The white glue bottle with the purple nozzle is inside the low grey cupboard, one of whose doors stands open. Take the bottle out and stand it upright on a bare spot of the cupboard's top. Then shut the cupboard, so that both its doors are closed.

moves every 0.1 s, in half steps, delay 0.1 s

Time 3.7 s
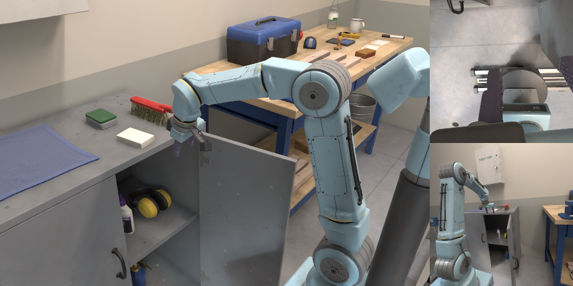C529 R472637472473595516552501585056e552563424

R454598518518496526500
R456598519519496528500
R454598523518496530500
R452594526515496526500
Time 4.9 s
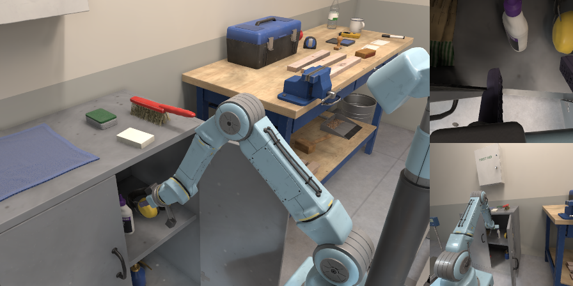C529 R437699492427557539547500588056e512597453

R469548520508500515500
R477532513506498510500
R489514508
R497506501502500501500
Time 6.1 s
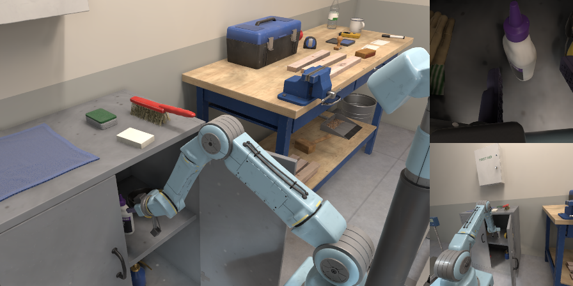C529 R424707500424551540547500588056e503613459

R450510530
R461508527
R472506523
R479502518
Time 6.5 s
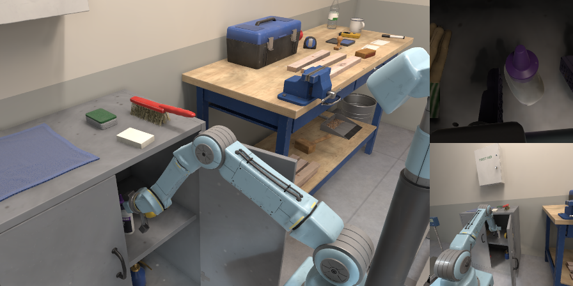C529 R415709506424551540547500588056e500621460

R486502513
R494502508
R498500504
hold
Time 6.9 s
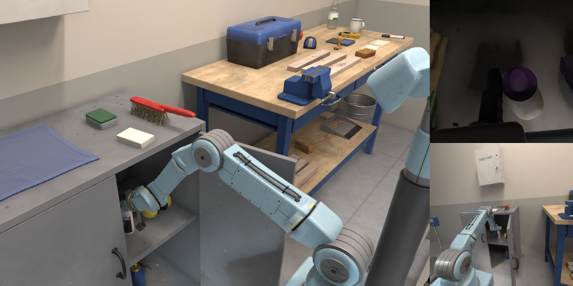C529 R413709508424551540547500588056e500623461

hold
R500500500499500502467
hold
R500500500500500500500
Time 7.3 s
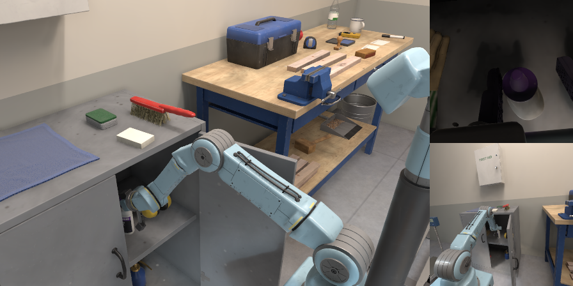C529 R413709508423550540547500588034e500623461

hold
hold
hold
R500498500500500500491
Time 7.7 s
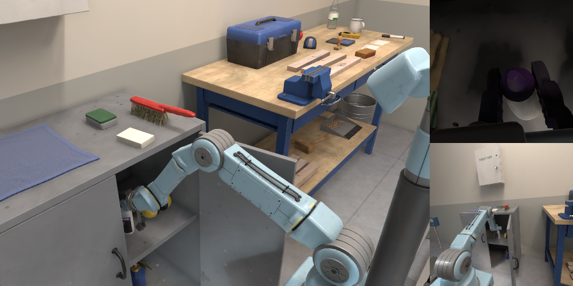C529 R413709508424550540547500588029e500623461

R503488499
R504478497
R509474496
R513480493
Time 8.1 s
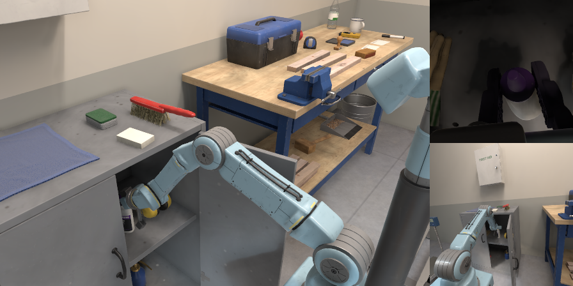C529 R414705507424550540547500588029e501619460

R509486496
R504494497
hold
hold
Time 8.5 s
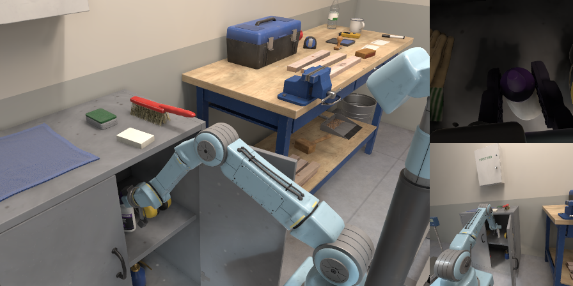C529 R415704506424550540547500588029e502617460

R506484489
R516466474500498500500
R531446455500494500500
R545438442500494500500
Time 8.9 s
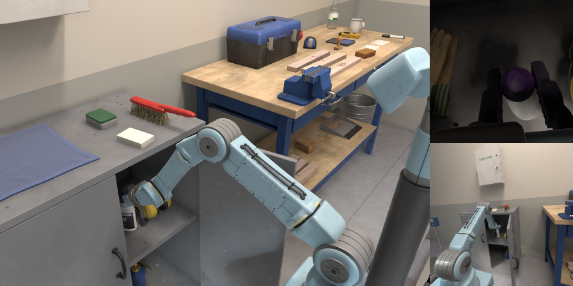C529 R419697501423551539545501589029e505609457

R553434435502494501500
R555436432500494500500
R559436432500494500500
R558438434500494500500
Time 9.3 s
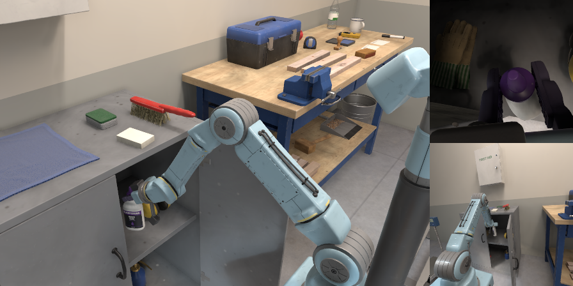C529 R433681484421550535541500591029e515591449

R556436437500494500500
R553430440
R549420447500498500500
R542412455500498500500
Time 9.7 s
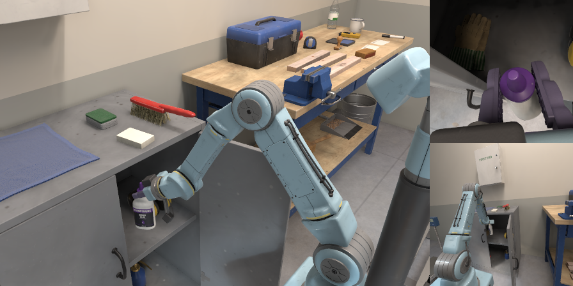C529 R443668473420550533539501592029e529576438

R531404462
R524398468
R516394474
R510392478500498500500
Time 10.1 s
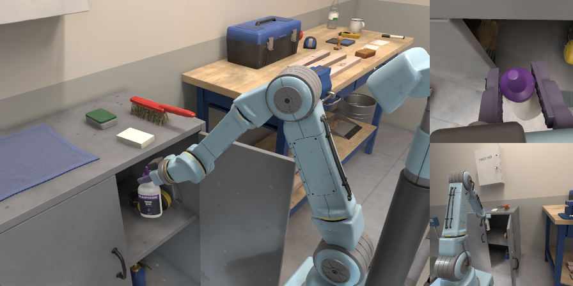C529 R449646466420550533539500592029e545565426

R502390479
R498392478502498501500
R493394476502496501500
R490396476
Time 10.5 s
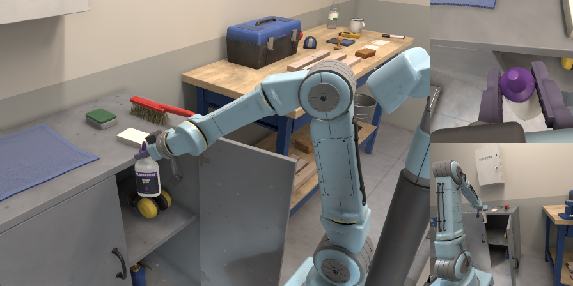C529 R448623461420551532537500593029e557561417

R483396482500496500500
R471396487
R457408509
R440420523502498501500
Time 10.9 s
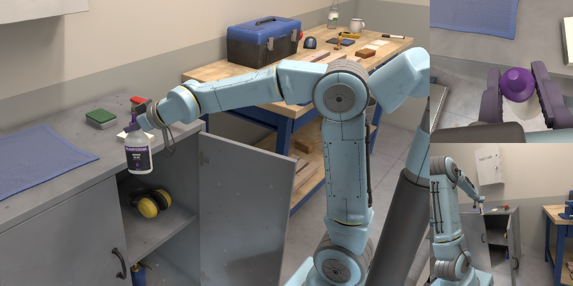C529 R442600459419551530535500594029e559560416

R430442546
R424458561499502502500
R423474572499504502500
R425486576501506503500
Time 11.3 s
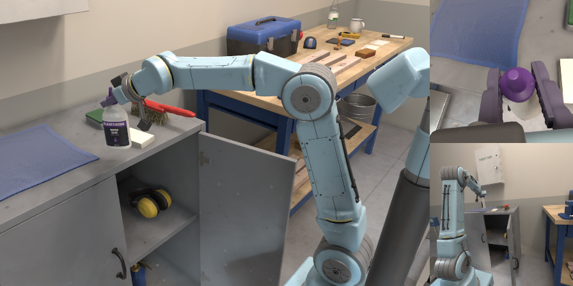C529 R424590474420551531536500593029e543566426

R426496578502506501500
R427506577502506501500
R432516572502506501500
R437528566499504502500
